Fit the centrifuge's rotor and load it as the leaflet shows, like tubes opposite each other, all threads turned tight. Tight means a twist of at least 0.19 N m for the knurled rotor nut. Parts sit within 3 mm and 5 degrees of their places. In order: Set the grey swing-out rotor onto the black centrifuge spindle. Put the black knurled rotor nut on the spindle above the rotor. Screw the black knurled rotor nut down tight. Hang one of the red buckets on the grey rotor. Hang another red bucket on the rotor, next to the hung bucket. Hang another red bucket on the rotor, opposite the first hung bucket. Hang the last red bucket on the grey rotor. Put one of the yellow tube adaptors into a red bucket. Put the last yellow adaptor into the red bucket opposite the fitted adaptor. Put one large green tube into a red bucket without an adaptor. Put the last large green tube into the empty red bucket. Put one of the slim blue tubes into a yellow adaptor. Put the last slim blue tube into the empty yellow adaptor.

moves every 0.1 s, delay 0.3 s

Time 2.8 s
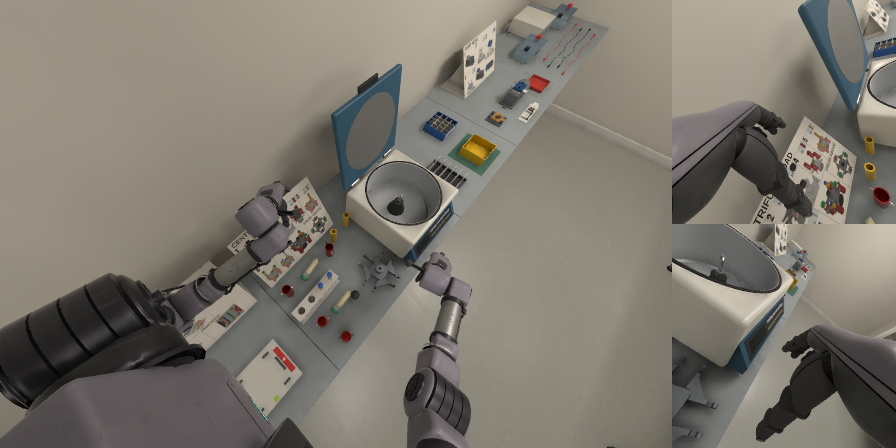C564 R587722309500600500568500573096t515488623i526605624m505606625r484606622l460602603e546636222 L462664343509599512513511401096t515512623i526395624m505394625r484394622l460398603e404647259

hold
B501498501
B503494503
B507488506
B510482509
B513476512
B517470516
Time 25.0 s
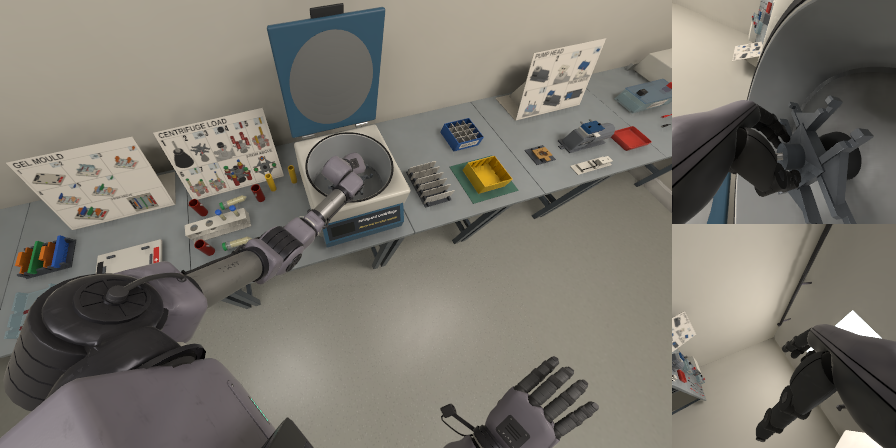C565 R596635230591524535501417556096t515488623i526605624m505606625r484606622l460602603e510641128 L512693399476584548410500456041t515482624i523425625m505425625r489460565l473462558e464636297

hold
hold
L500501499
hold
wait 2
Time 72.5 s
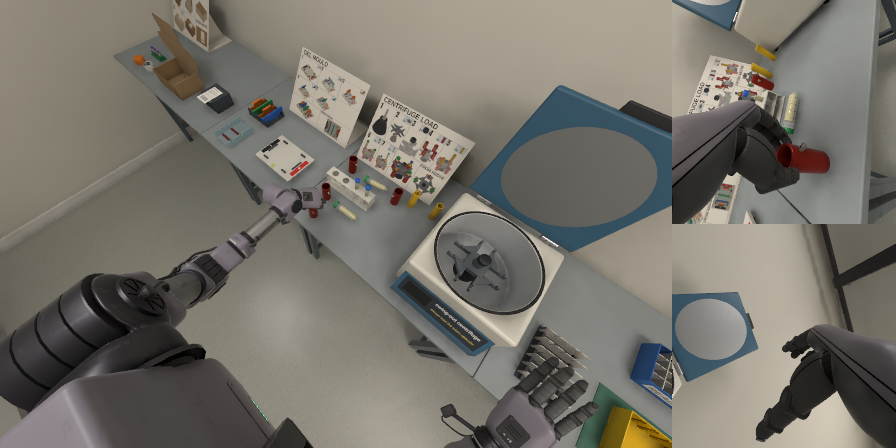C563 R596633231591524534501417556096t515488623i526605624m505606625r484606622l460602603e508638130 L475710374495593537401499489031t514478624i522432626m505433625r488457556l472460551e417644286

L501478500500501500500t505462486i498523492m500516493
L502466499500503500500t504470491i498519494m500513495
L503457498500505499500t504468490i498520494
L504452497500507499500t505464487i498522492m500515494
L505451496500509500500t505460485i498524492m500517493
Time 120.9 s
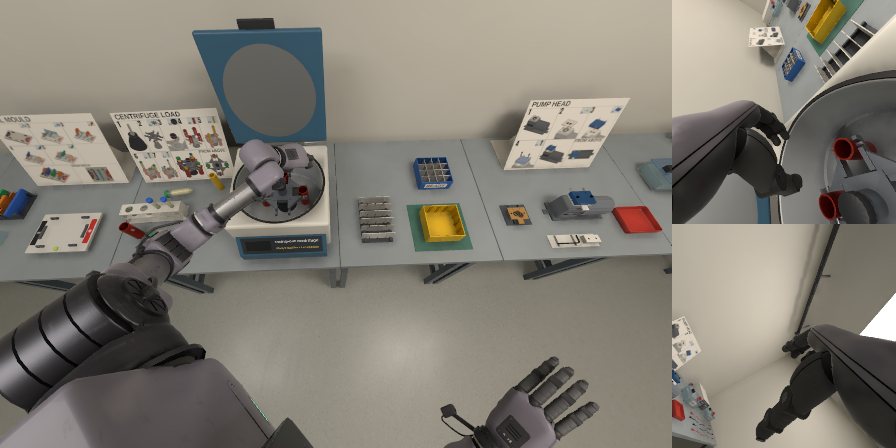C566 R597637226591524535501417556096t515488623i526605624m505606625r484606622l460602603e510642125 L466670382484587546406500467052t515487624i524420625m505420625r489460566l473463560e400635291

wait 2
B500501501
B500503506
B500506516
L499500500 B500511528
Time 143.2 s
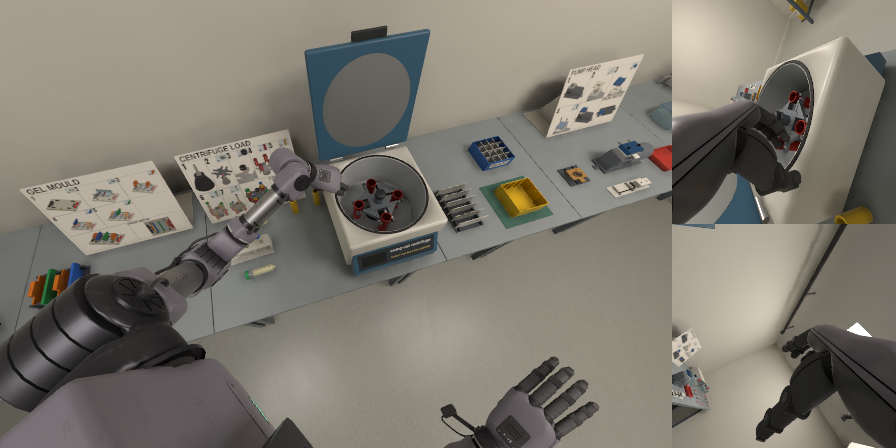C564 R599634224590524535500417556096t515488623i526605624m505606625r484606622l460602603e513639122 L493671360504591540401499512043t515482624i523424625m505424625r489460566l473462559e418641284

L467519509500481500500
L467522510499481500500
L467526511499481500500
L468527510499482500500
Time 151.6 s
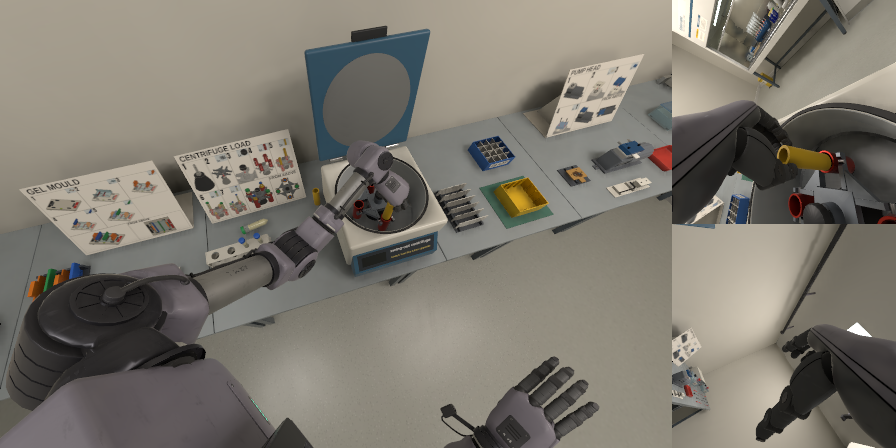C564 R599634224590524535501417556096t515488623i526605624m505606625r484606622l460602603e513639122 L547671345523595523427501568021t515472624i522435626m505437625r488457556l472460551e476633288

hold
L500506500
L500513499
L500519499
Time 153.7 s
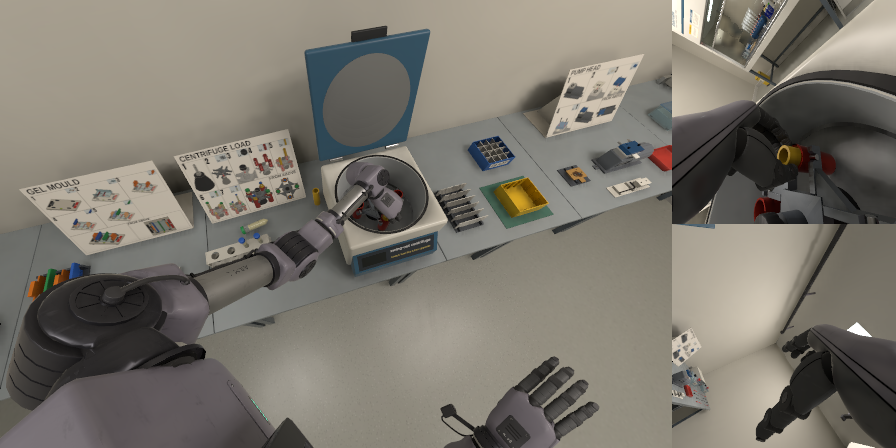C564 R599634224590524535501417556096t515488623i526605624m505606625r484606622l460602603e513639122 L548691345523595523427501568022t515474624i522435626m505437625r488457556l472460551e476633288

Lt500504500i501494500m500495500
Li501493500m500494500r500502505l500501504
Lt500502500r500503506l501502506
Li500499500r500502508l501502506
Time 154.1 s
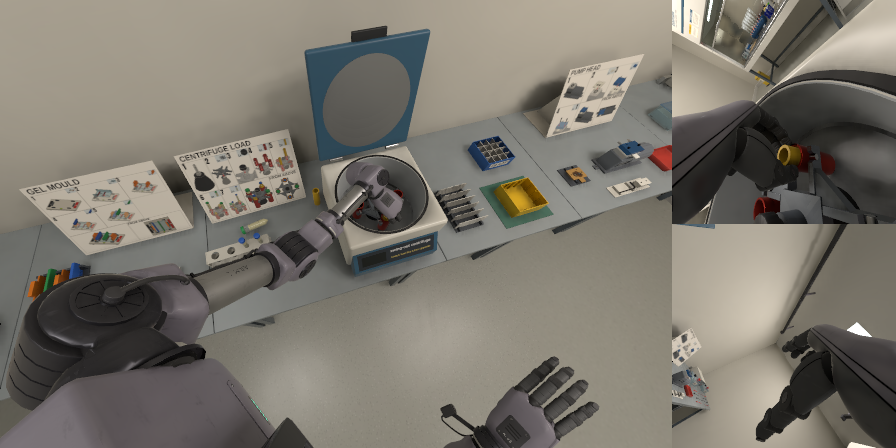C564 R599634224590524535501417556096t515488623i526605624m505606625r484606622l460602603e513639122 L548691345523595523427501568026t515475624i522433626m505435625r488457556l472460551e476633288

Lt500499500i500502500l500501504
Lr500500504l500500503
Ll500500502
hold
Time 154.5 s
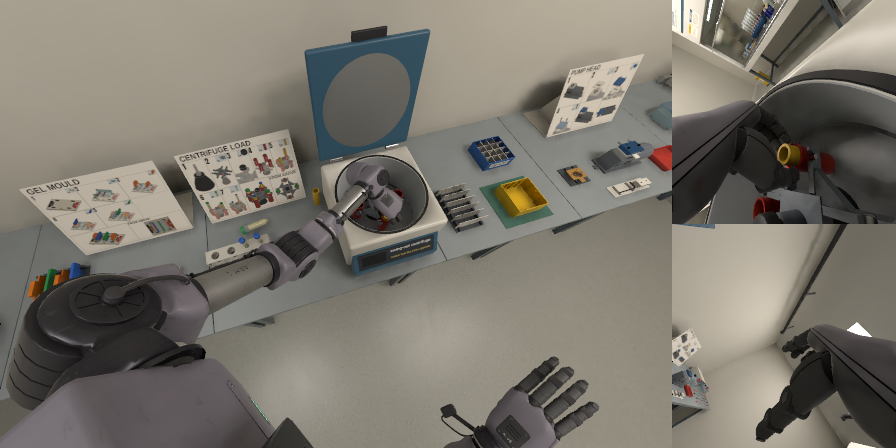C564 R599634224590524535501417556096t515488623i526605624m505606625r484606622l460602603e513639122 L548691345523595523427501568035t515478624i523427626m505429625r489460562l473462556e476633288

hold
hold
L500491500t500502500i500499500m500499500
L499483500499499500500
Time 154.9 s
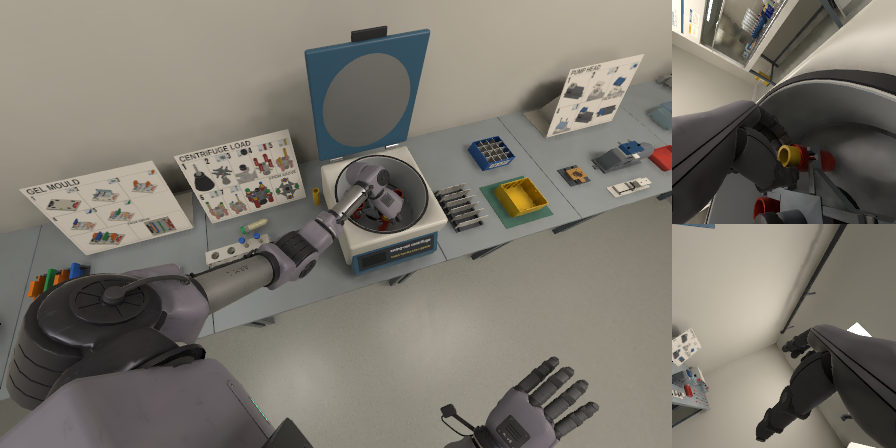C564 R599634224590524535501417556096t515488623i526605624m505606625r484606622l460602603e513639122 L548691345523595523427501568033t515477624i523429626m505429625r489460566l473462559e476633288

L495478503498495501500t500505500i500495500m500495500
L490478505497490502500
L485483507496486503500
L483490508495484504500
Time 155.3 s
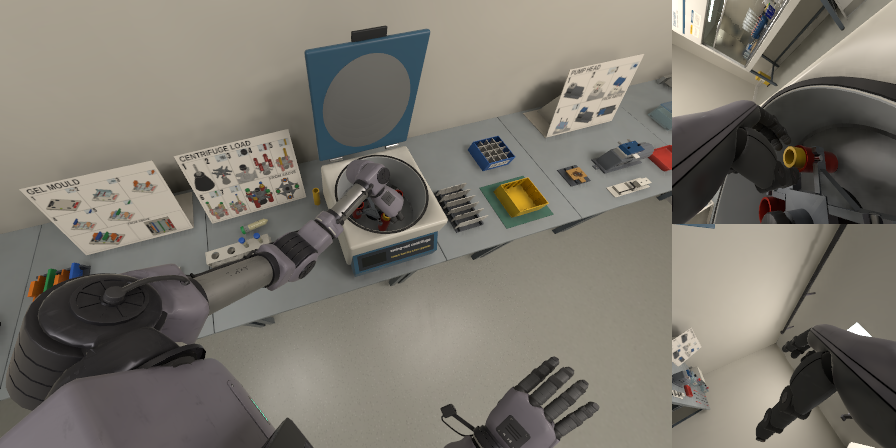C564 R599634224590524535501417556096t515488623i526605624m505606625r484606622l460602603e513639122 L548688345523595523426501568035t515478624i523428626m505428625r489460566l473462559e476633287

L483493508494483504500
L483493508495483503500
L483494509495482502500
L482495509494483502500
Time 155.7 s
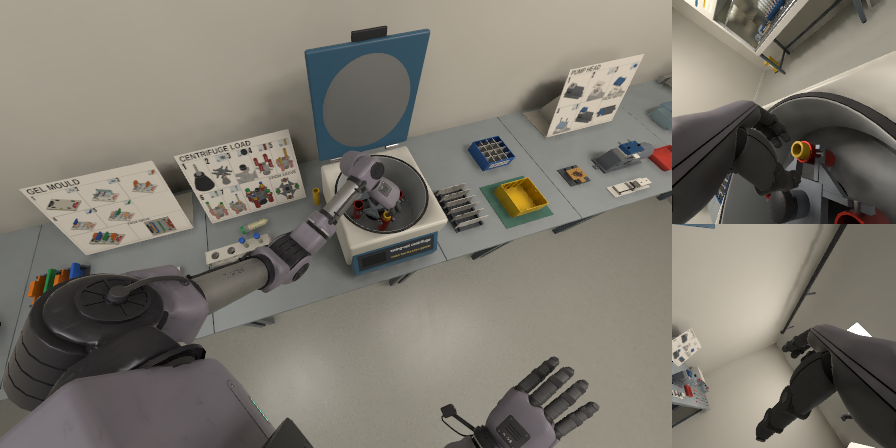C564 R599634224590524535501417556096t515488623i526605624m505606625r484606622l460602603e513639122 L541680348513597520413501550043t515482624i523424626m505424625r489460566l473462559e470637287

L482494509494483502500
L482493509494483502500
L483494508494483501500
L482494509494482500500
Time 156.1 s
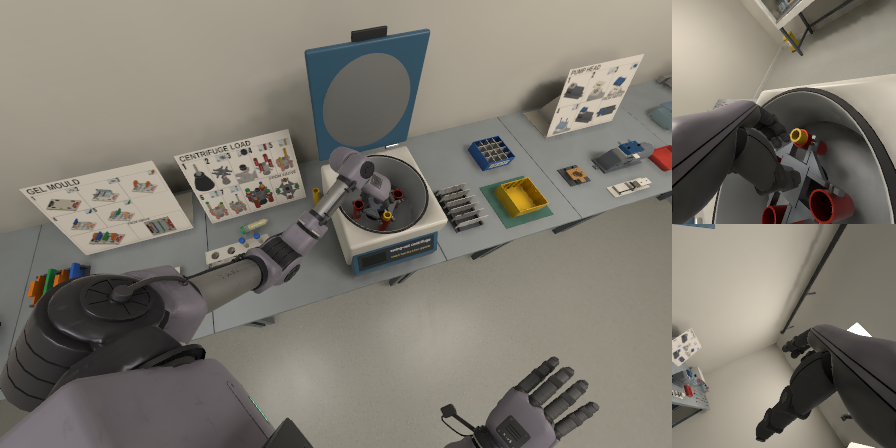C564 R599634224590524535501417556096t515488623i526605624m505606625r484606622l460602603e513639122 L534678351506599515404501529043t515482624i523424626m505424625r489460566l473462559e466638287

L481495509494482500500
L482494509493483500500
L482495509493483500500
L482495509494483499500
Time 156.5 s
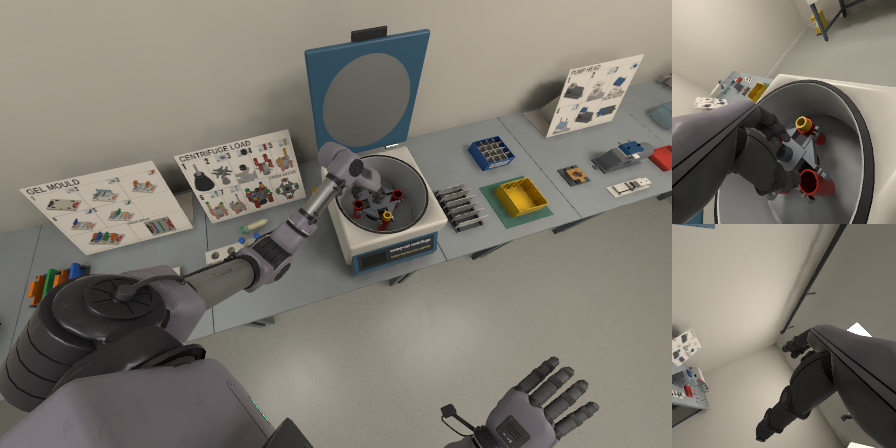C564 R599634224590524535501417556096t515488623i526605624m505606625r484606622l460602603e513639122 L525675355501600506400501499043t515482624i523424626m505424625r489460566l473462559e457640288

L481496508494483498500
L481497509494483498500
L482497509495483498500
L482497508495483498500
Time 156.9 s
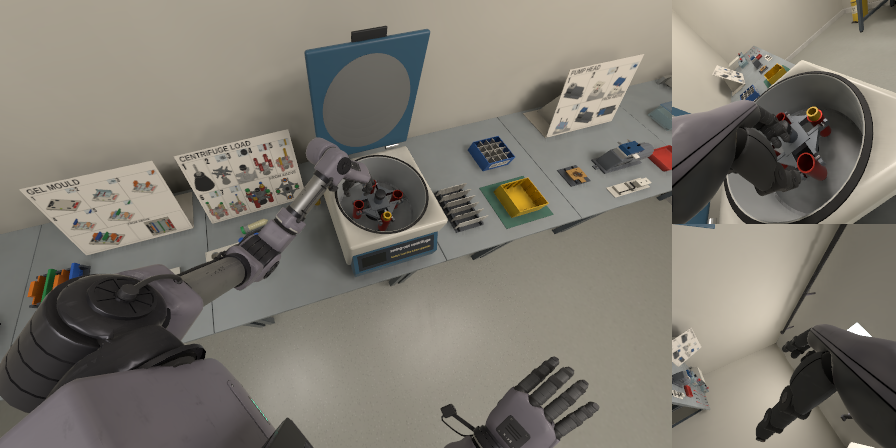C564 R599634224590524535500417556096t515488623i526605624m505606625r484606622l460602603e513639122 L517672358502600497404501473043t515482624i523424626m505424625r489460566l473462559e449641289

L481498508495483497500
L480499509494482496500
L480499508495482496500
L481499508495483496500
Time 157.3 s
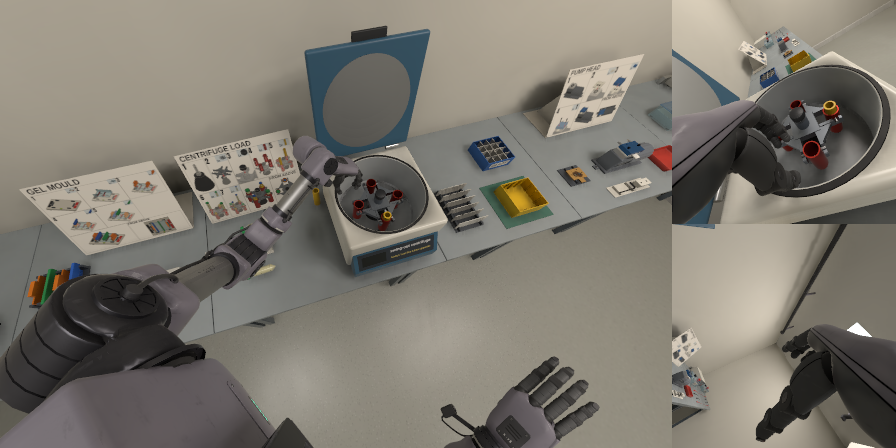C564 R599634224590524535501417556096t515488623i526605624m505606625r484606622l460602603e513639122 L509671362507599490413501450043t515482624i523424626m505424625r489460566l473462559e440641290

L481499508495483496500
L480499508496483496500
L480501508496483495500
L481501508497483495500
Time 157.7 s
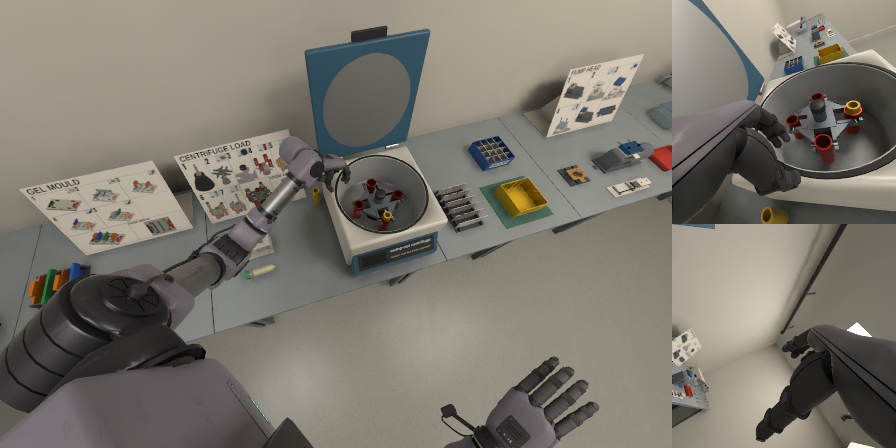C564 R599634224590524535500417556096t515488623i526605624m505606625r484606622l460602603e513639122 L501671365517597485430501429043t515482624i523424626m505424625r489460566l473462559e430641290

L480501508497482495500
L480502507497482494500
L481504507498483494500
L480508507498483494500
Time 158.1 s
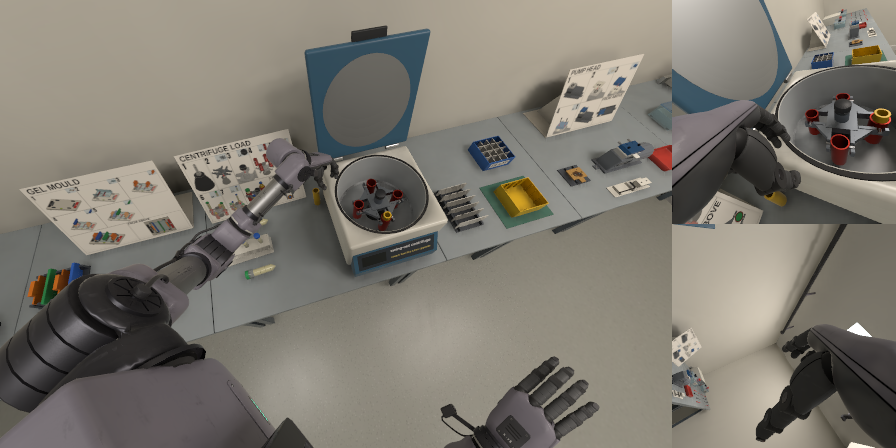C564 R599634224590524535501417556096t515488623i526605624m505606625r484606622l460602603e513639122 L493671369528595485450501413043t515482624i523424626m505424625r489460566l473462559e420639289

L480513507498483494500
L480517507499483494500
L481521506499482494500
L482525506499482494500
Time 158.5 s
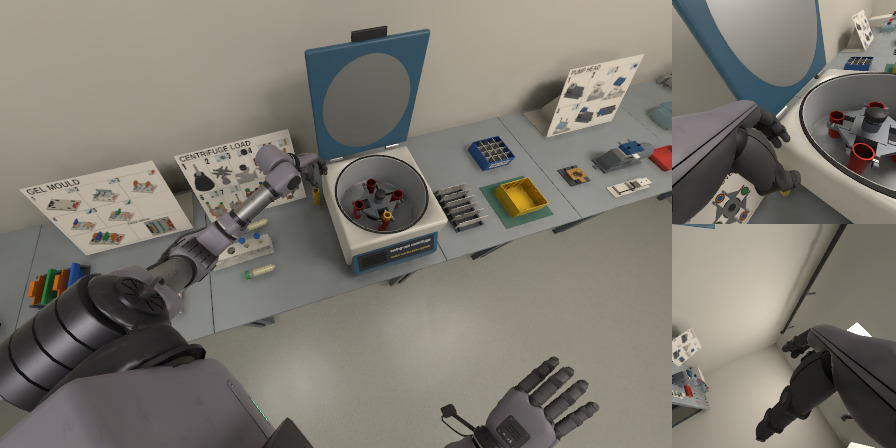C564 R599634224590524535500417556096t515488623i526605624m505606625r484606622l460602603e513639122 L486672372538592489471501404043t515482624i523424626m505424625r489460566l473462559e413639286

L481529506500483494500
L481531506501483494500
L482530505501483494500
L484527505501484495500
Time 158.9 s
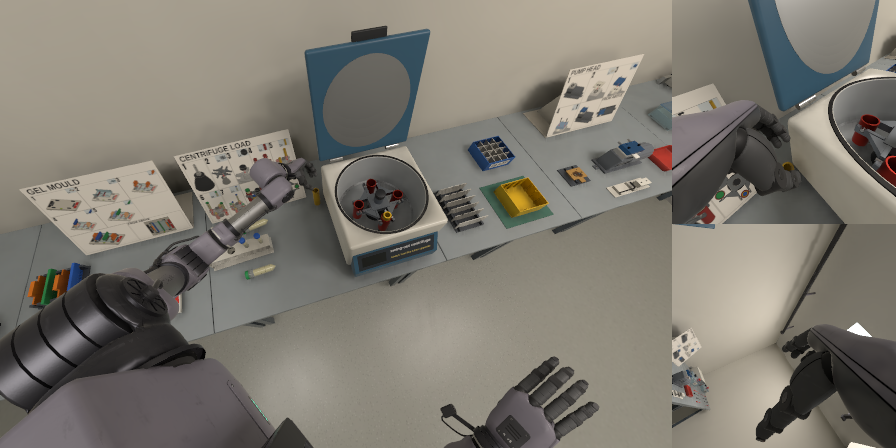C564 R599634224590524535501417556096t515488623i526605624m505606625r484606622l460602603e513639122 L477682376549587500500500400043t515482624i523424626m505424625r489460566l473462559e410640280

L488522504501488496500
L492515503501492497500
L496508502501495499500
L498502501500498500500
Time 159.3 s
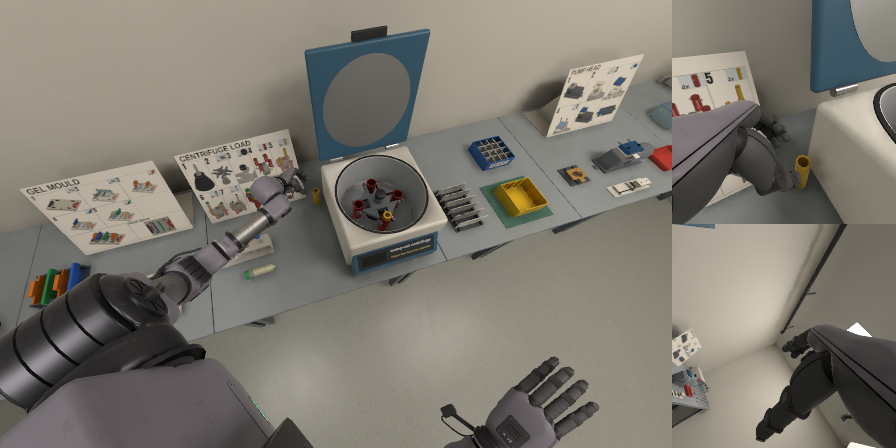C564 R599634224590524535501417556096t515488623i526605624m505606625r484606622l460602603e513639122 L471693378554583512521500402043t515482624i523424626m505424625r489460566l473462559e411643276

hold
hold
hold
L506507502
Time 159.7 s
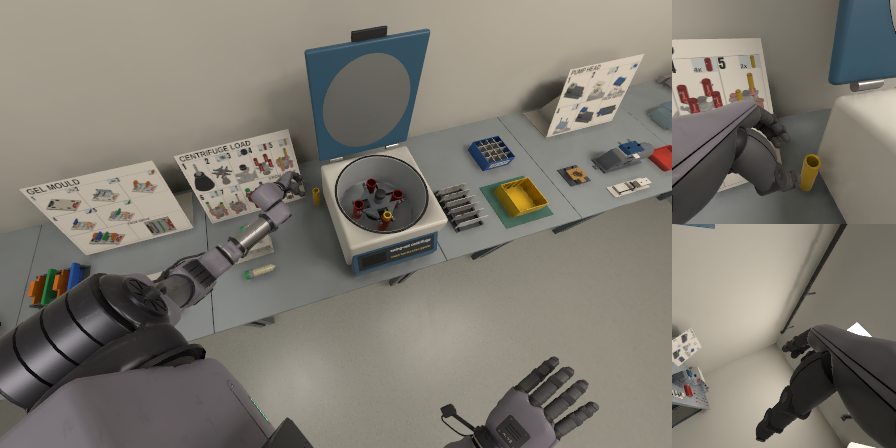C564 R599634224591524535501417556096t515488623i526605624m505606625r484606622l460602603e513639122 L468697379555582517529500404043t515482624i523424626m505424625r489460566l473462559e413644275

L514514504
L521519505
L522522506t500497500i500503500m500502500
L519520506500501500500t500496500m500501500
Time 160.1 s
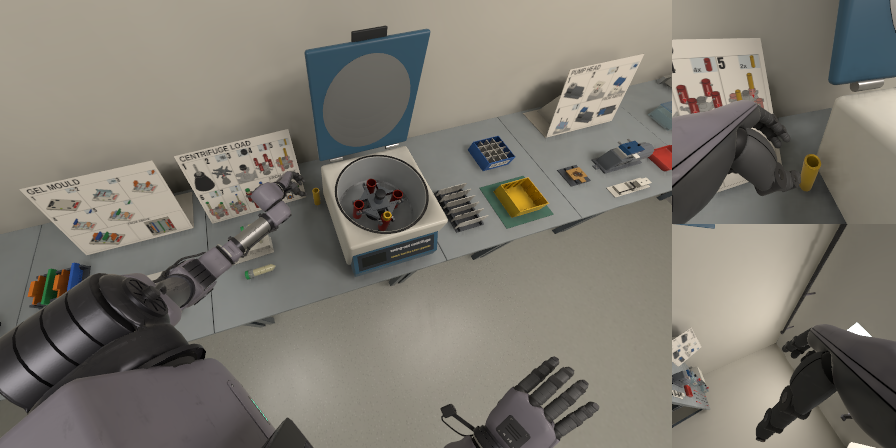C564 R599634224590524535501417556096t515488623i526605624m505606625r484606622l460602603e513639122 L470699380555582517529500404043t515482624i523424626m505424625r489460566l473462559e417645275

L514514504t501491499i500505499m500504499r500500499l500500499
L507507502t500499500i500501500m500501500r500500501l500500501
Lt500502500m500501500l500500501
Lr500500501
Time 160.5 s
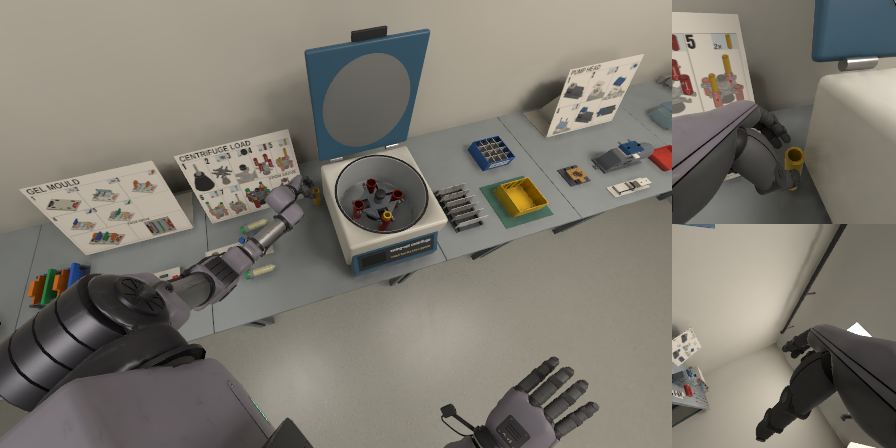C564 R599634224591524535501417556096t515488623i526605624m505606625r484606622l460602603e513639123 L478707382555582516528500404039t515480624i523426626m505425625r489460566l473462559e428647277

L500500500t500499500i500503499m500501500
Lt500496500i499506499m500505500
hold
Lt500496500i500504500m500505500
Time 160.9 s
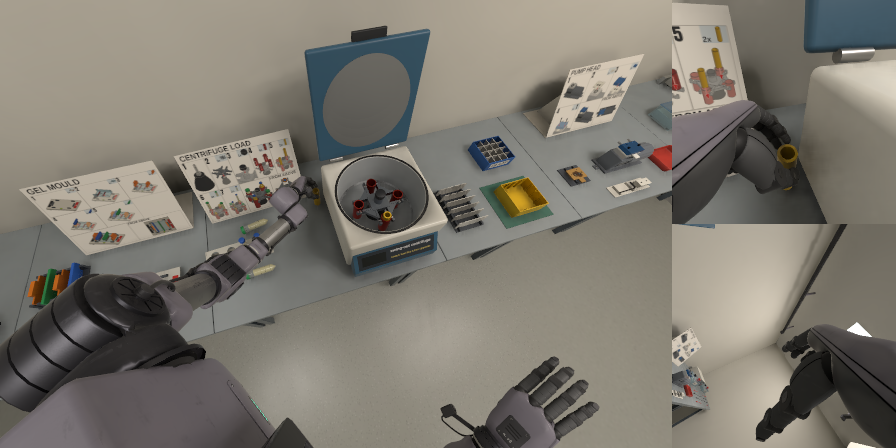C564 R599634224591524535501417556096t515488623i526605624m505606625r484606622l460602603e513639122 L480709382555582516528500404037t515479624i523427626m505427625r489460567l473462560e431647278

Lt500496500i500503500m500505500
Li500503500m500505500
Lt500501500i500499500m500505500
Lt500496499i500501500m500501499r500500499
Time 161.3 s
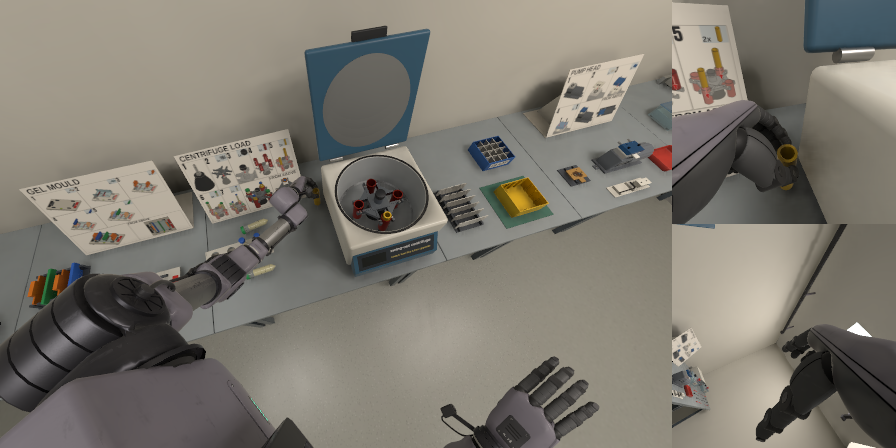C564 R599634224590524535501417556096t515488623i526605624m505606625r484606622l460602603e513639122 L480709382555582516528500404028t515475624i522433625m505432625r489460567l473462560e431647278

Lt501487497i500504499m500503498r500500497l500500498
Lt501484496i500506499m500504498
Lt501489497r500500497l500500497
Lt501489497i500506498m500506498r500500497
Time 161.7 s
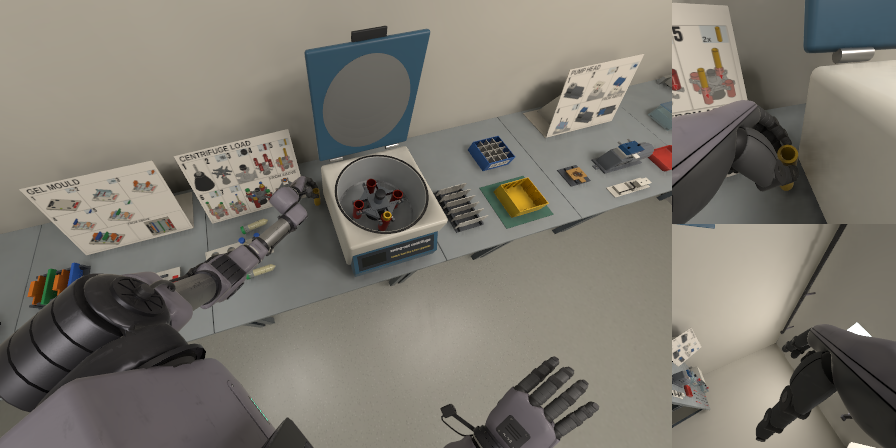C564 R599634224590524535501417556096t515488623i526605624m505606625r484606622l460602603e513639122 L480709382555582516528500404025t515474624i522434625m505435625r489460566l473462560e431647278

Lt501489497i499507498m500507497r500500497l500500498
Lt501487497i499508498m500508497r500500497l500500498
Lr500500497l500500498
L500499500t501485496l500500498
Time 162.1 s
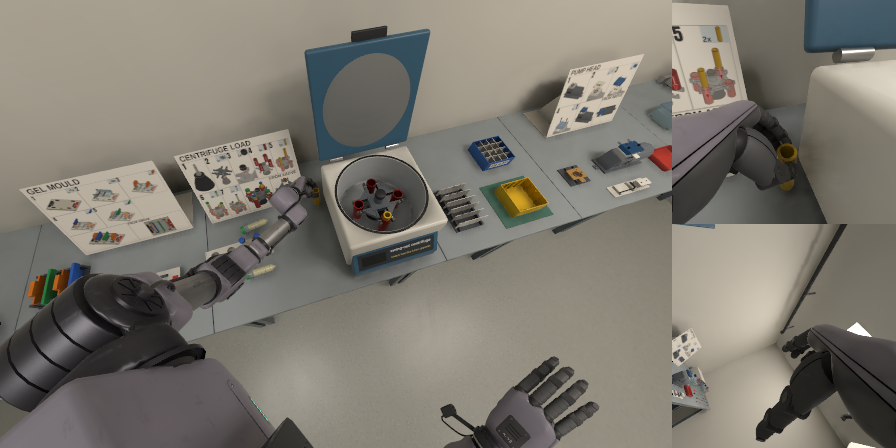C564 R599634224590524535501417556096t515488623i526605624m505606625r484606622l460602603e513639122 L480709382555582516528500404022t515472624i522434625m505434625r489460562l473462557e431647278

L500493500r500499497l500499498
L499487499t502484496l500499498
L495483491l500499498
L490483481r500499499l500499498
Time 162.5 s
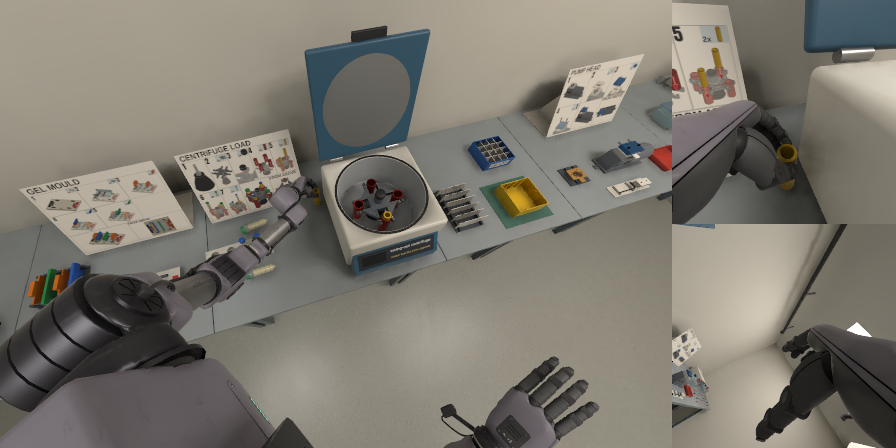C564 R599634224590524535501417556096t515488623i526605624m505606625r484606622l460602603e513639122 L480708382555582516528500404022t515472624i522435625m505435625r489460558l473462554e430647278

L484490470500499500500t502483495i499509498m500508497r500498499
L481497464t502481494i499509497m500509497l500499499
L483501465
L486502472
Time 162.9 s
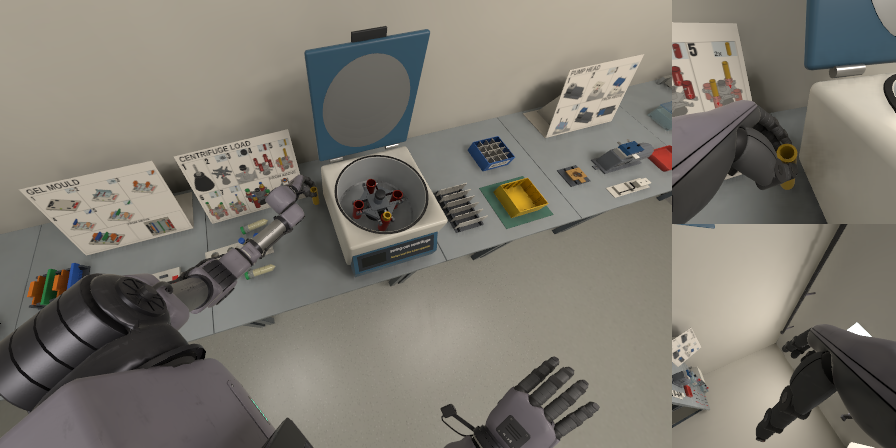C564 R599634224590524535500417556096t515488623i526605624m505606625r484606622l460602603e513639122 L477702378555582516528500404022t515472624i522435625m505435625r488459556l473461552e423647274

L491506483500500500500
L496510492
L499509498
L500506500
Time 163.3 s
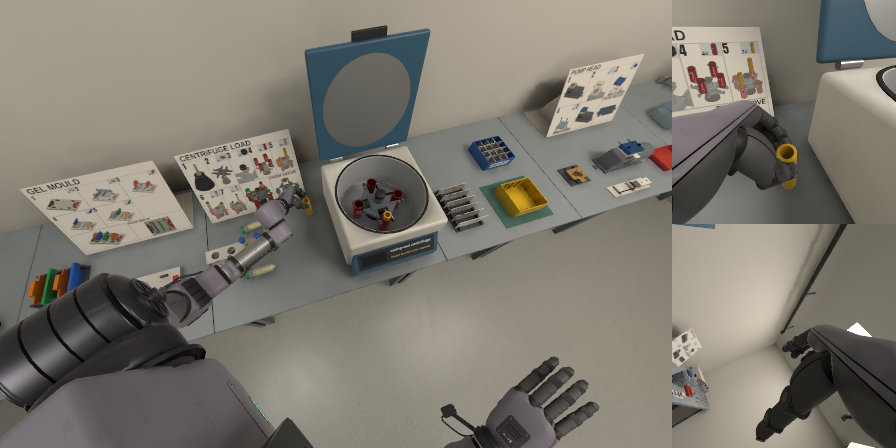C565 R599634224590524535501417556096t515488623i526605624m505606625r484606622l460602603e513639122 L470702363555582517529500404021t515472624i522435625m505435625r488457556l472460551e410647262

hold
hold
hold
hold
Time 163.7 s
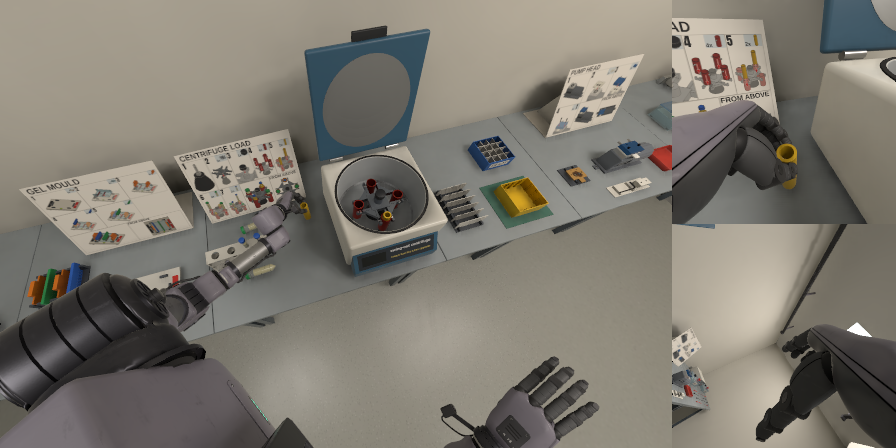C564 R599634224590524535501417556096t515488623i526605624m505606625r484606622l460602603e513639122 L469705362555582517529500404021t515471624i522435625m505435625r488457556l472460551e411647261

L500500500
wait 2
L500501500500500501500
L501503500499500502500
L501505499499500504500
L501505499500500504500
L500505499500500503500
L500505500
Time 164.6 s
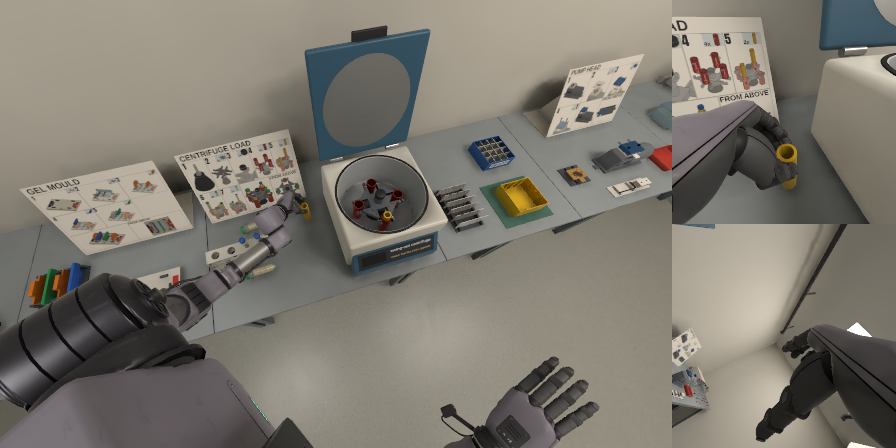C564 R599634224590524535501417556096t515488623i526605624m505606625r484606622l460602603e513639122 L469706362553583516529500404021t515471624i522435625m505435625r488457556l472460551e412647261

L500504501
L500504500
L500503500
L500500500
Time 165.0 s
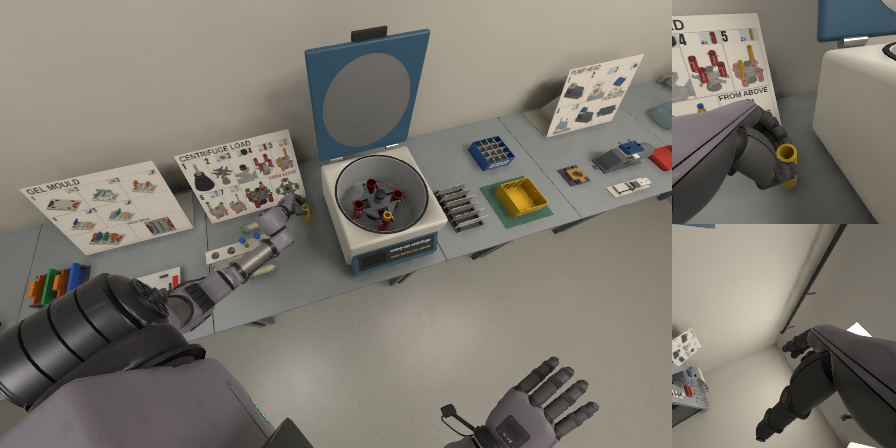C564 R599634224590524535501417556096t515488623i526605624m505606625r484606622l460602603e513639122 L469708362550585516529501404021t515471624i522435625m505435625r488457556l472460551e414648261

hold
hold
hold
hold
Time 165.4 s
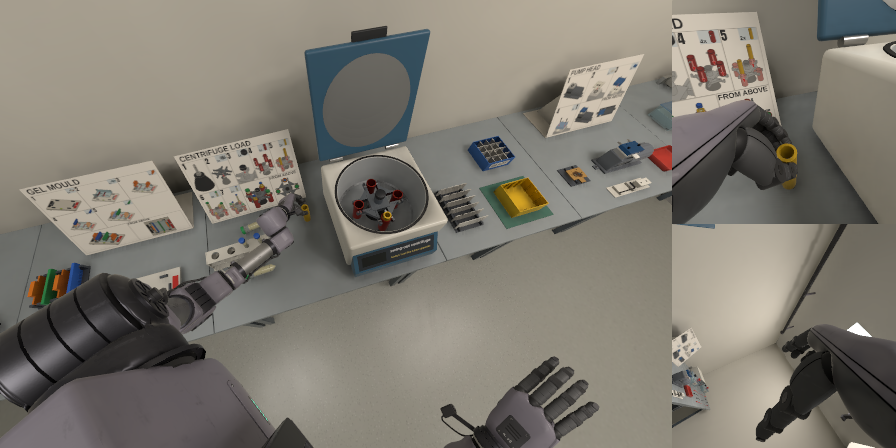C564 R599634224590524535501417556096t515488623i526605624m505606625r484606622l460602603e513639122 L469709362550585516529501404022t515472624i522435625m505435625r488457556l472460551e414648261

hold
Lt501484495m500508497
Lt500493498i500504499m500504499
Lt500501500i500499500m500499500
hold
Li500499500m500499500
Lt500500499i500499500m500499500
Lt500501500i500498500m500498500
Lt500503500i500496500m500496500
Li500498500m500497500
Lr500501503l500501502
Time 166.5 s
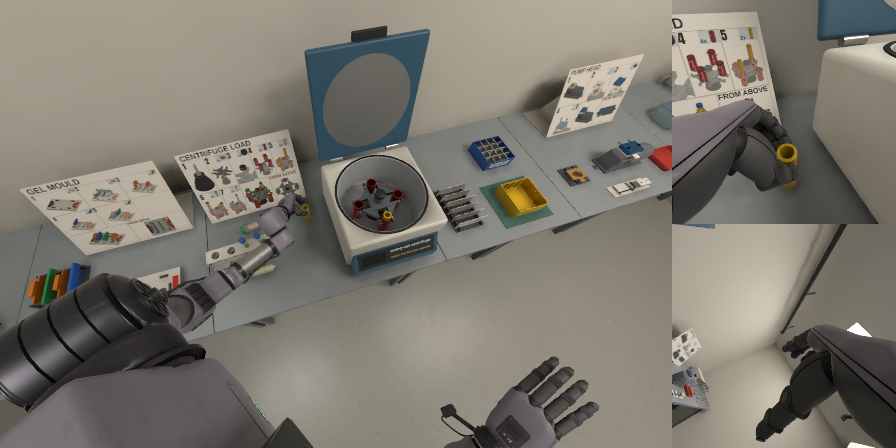C564 R599634224590524535501417556096t515488623i526605624m505606625r484606622l460602603e513639122 L469709362550585516529501404026t515474624i522432625m505433625r488457556l472460551e414648261

Lm500499500r500501505l501502505
Lr500501505l501502506
Li500499500r500501505l500501505
Lr500501505l500500504
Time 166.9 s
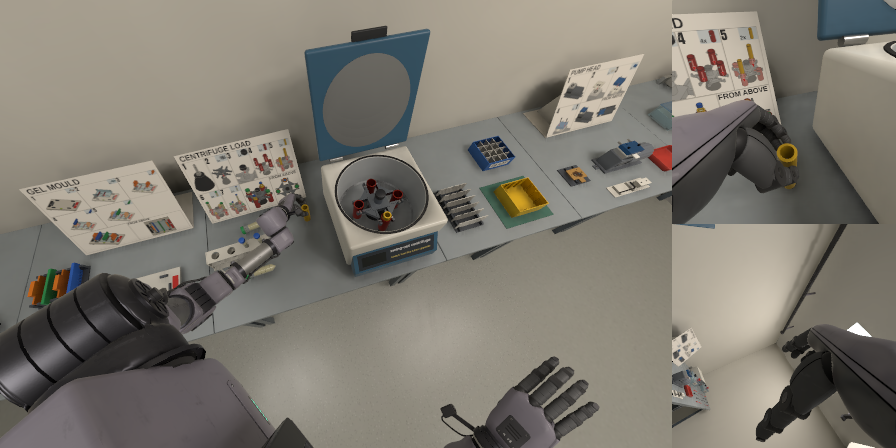C564 R599634224590524535501417556096t515488623i526605624m505606625r484606622l460602603e513639122 L469709362550585516529501404031t515476624i523430625m505430625r488458558l473461553e414648261

Lr500501504
Lt500502500i500499500m500499500
L500494499i500498500r500501501
L500486499m500499500
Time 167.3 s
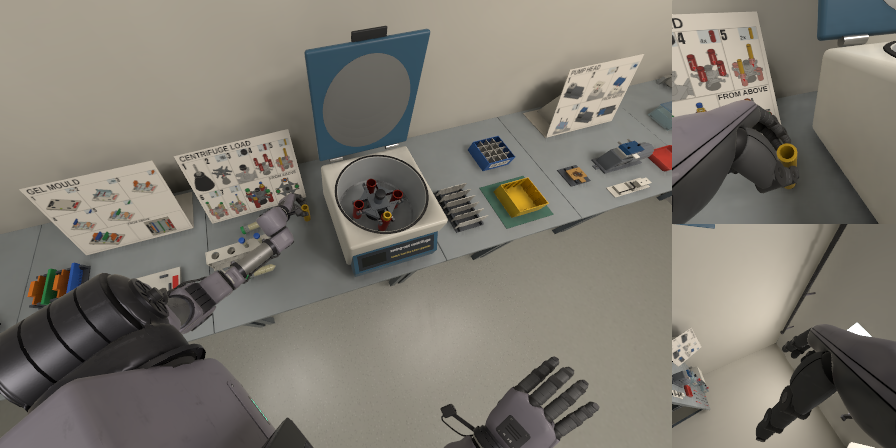C564 R599634224590524535501417556096t515488623i526605624m505606625r484606622l460602603e513639122 L469709362550585516529501404032t515476624i523429625m505429625r489459565l473462559e414648261

L500481501499502504500m500499500
L501481502498506508500t500501500m500499500
L503484501497510511500t500504500i500497500m500496500
L503489500497511513500
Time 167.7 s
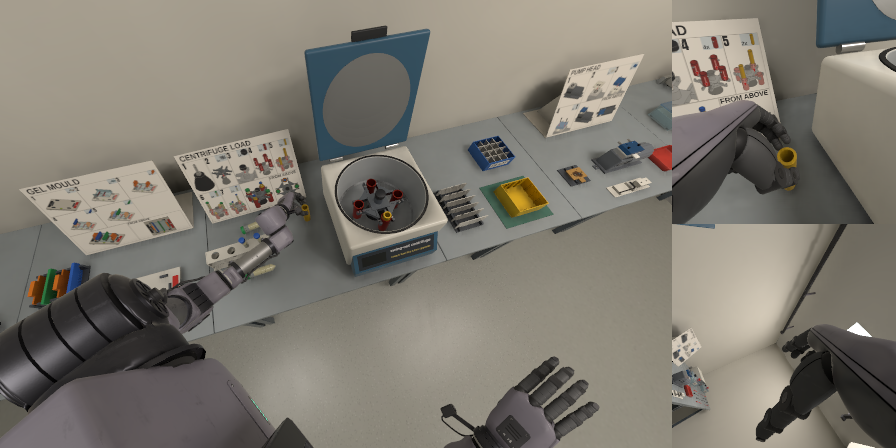C564 R599634224590524535501417556096t515488623i526605624m505606625r484606622l460602603e513639122 L469705362549585516529501404035t515478624i523427625m505428625r489460566l473462559e413648261

L503492501497512514500
L504494501498512514500
L504494501499512514500
L504495500499511514500
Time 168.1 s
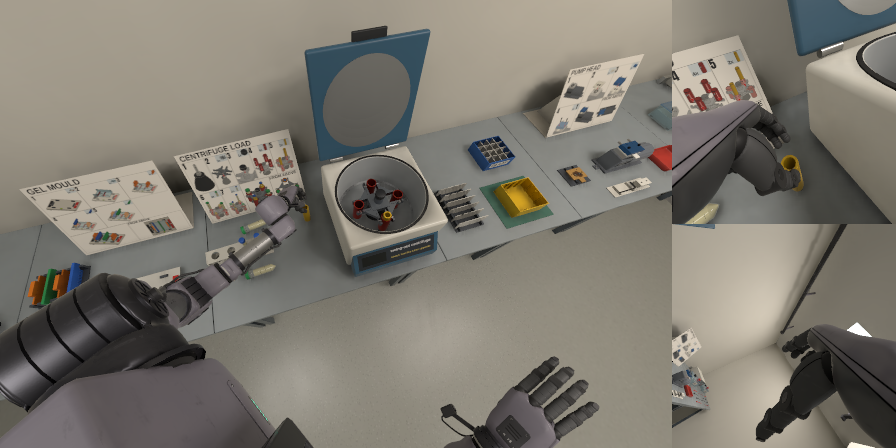C564 R599634224590524535501417556096t515488623i526605624m505606625r484606622l460602603e513639122 L470699362534594505513501401042t515482624i523425625m505424625r489460566l473462559e413647265

L503496500499511513500
L503496500500511513500
L503496500501511514500
L504497499502511514500
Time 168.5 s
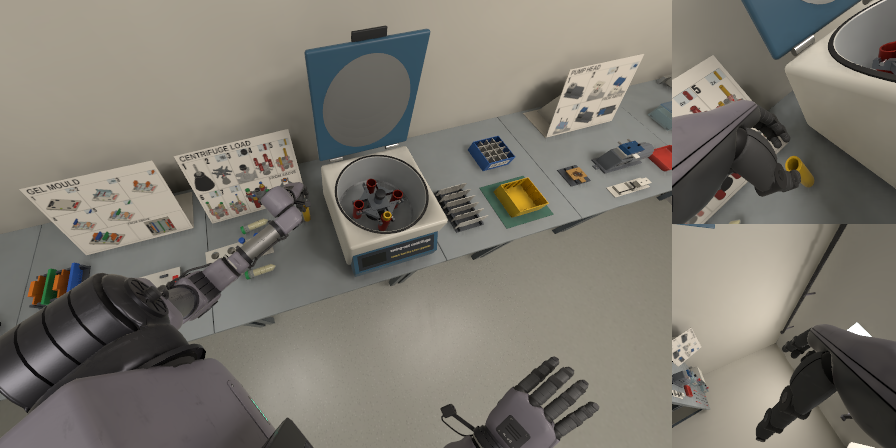C564 R599634224591524535501417556096t515488623i526605624m505606625r484606622l460602603e513639122 L471697362514599500495501400043t515482624i523424625m505424625r489460566l473462559e417647268

L504497499503512513500
L503497499503512513500
L502497499503511514500
L503497499504511514500
